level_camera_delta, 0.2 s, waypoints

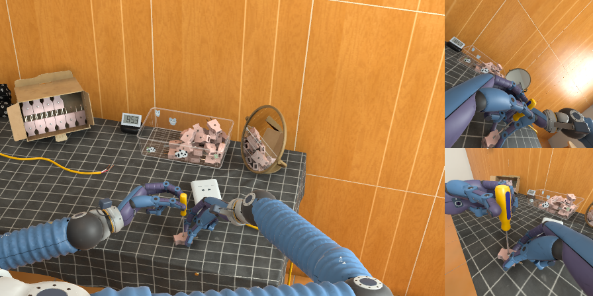R -44 1308 1239, -62 77 -17, -26 1 96, 15, tips 17 20 145, 16 61 142, 7 37 67, -9 32 59. L -65 1192 1234, 100 1 -7, -7 4 -100, 13, tips 17 -27 145, 24 -55 142, 7 -55 143, -9 -29 61. Camera 1936, 2 64 77, 100 -3 0

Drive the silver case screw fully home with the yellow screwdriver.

R500501500500500500485t498509500i501491497m500500499r500500500 L500502501499518501487t502470497i497515494m498514493r500500500
